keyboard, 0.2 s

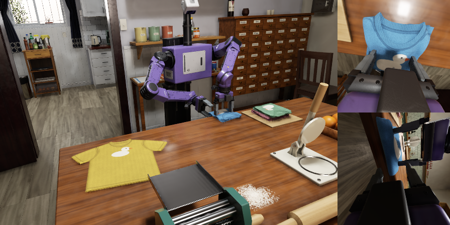R 229 519 1363, 49 19 -85, 8 -98 -18, 66. L 301 509 1311, 0 100 0, -93 0 -37, 94. Base. Camera 531, -2 35 93, 100 5 0

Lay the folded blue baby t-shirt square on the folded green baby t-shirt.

R> d5 f1 s12
